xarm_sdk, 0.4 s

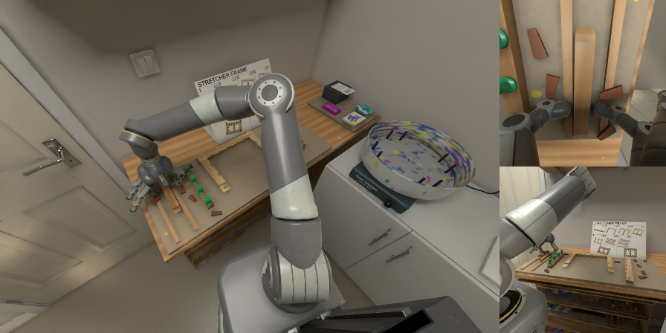R 517 300 32, -1 6 -100, -26 96 6, 37, tips 0 -31 158, 30 125 157, 0 29 160, -30 124 158. Camera 11 130 692, 59 -22 -78, -35 -94 0
arm.set_servo_cartesian([517.2, 299.7, 32.1, 176.4, 0.1, -164.8])
arm.set_gripper_position(204)
arm.move_thumb(0.0, -31.3, 158.1)
arm.move_index(30.3, 124.8, 156.7)
arm.move_middle(0.0, 28.6, 160.0)
arm.move_ring(-30.3, 123.8, 157.9)

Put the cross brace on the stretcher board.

arm.set_servo_cartesian([517.4, 299.9, 29.8, 176.4, 0.1, -164.8])
arm.move_thumb(0.0, -30.9, 158.1)
arm.move_index(30.3, 125.3, 157.1)
arm.move_middle(0.0, 28.4, 160.0)
arm.move_ring(-30.3, 124.8, 157.5)
